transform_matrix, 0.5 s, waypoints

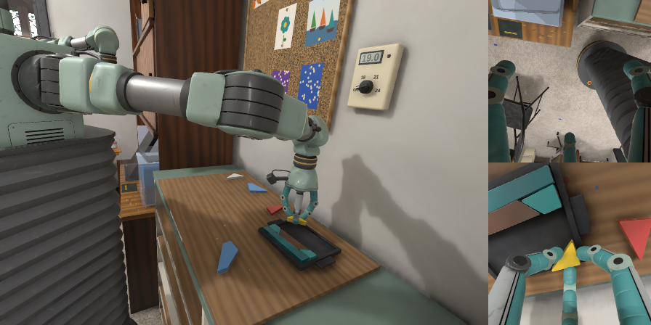R 344 -643 51, 0 0 -100, 99 12 0, 21, tips 0 -18 147, 17 9 147, -16 10 147. L 417 175 296, 0 0 -100, 0 -100 0, 142, tips 0 82 147, 71 -41 147, -71 -41 147. Base. Camera -256 -720 374, 88 37 -29, 41 -91 8
right matrix: -0.124 0.992 0.000 0.344 0.992 0.124 -0.001 -0.643 -0.001 0.000 -1.000 0.051; gripper: 0.021; thumb: 0.000 -0.018 0.147; index: 0.017 0.009 0.147; middle: -0.016 0.010 0.147
left matrix: 1.000 0.000 -0.002 0.417 0.000 -1.000 0.001 0.175 -0.002 -0.001 -1.000 0.296; gripper: 0.142; thumb: 0.000 0.082 0.147; index: 0.071 -0.041 0.147; middle: -0.071 -0.041 0.147
base: 0.000 0.000 0.000

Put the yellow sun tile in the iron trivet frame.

right matrix: -0.123 0.992 0.000 0.346 0.992 0.123 -0.001 -0.642 -0.001 0.000 -1.000 0.043; gripper: 0.006; thumb: 0.000 -0.015 0.146; index: 0.013 0.007 0.145; middle: -0.014 0.008 0.145
left matrix: 1.000 0.000 -0.001 0.417 0.000 -1.000 0.000 0.176 -0.001 0.000 -1.000 0.296
base: 0.000 0.000 0.001
